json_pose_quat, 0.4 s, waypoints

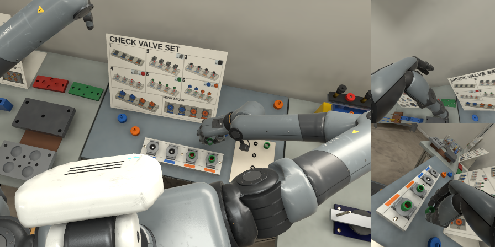R 375 -237 69, -1 0 -100, 36 93 -1, 15, tips 17 29 123, 25 61 125, 6 60 124, -13 41 58. L 625 47 506, 0 0 -100, -100 0 0, 96, tips 17 13 122, 29 -106 123, 6 -107 125, -18 -107 121. Camera 24 -73 1032, 41 -9 -91, -21 -98 0
{"right": {"position": [0.375, -0.237, 0.069], "rotation": [0.006, -0.181, -0.984, 0.002], "gripper": 0.015, "thumb": [0.017, 0.029, 0.123], "index": [0.025, 0.061, 0.125], "middle": [0.006, 0.060, 0.124], "ring": [-0.013, 0.041, 0.058]}, "left": {"position": [0.625, 0.047, 0.506], "rotation": [0.000, -0.707, 0.707, 0.000], "gripper": 0.096, "thumb": [0.017, 0.013, 0.122], "index": [0.029, -0.106, 0.123], "middle": [0.006, -0.107, 0.125], "ring": [-0.018, -0.107, 0.121]}}

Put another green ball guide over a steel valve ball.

{"right": {"position": [0.375, -0.144, 0.079], "rotation": [0.003, -0.204, -0.979, 0.001], "gripper": 0.000, "thumb": [0.018, 0.038, 0.122], "index": [0.025, 0.056, 0.123], "middle": [0.006, 0.057, 0.123], "ring": [-0.013, 0.042, 0.057]}, "left": {"position": [0.624, 0.047, 0.506]}}
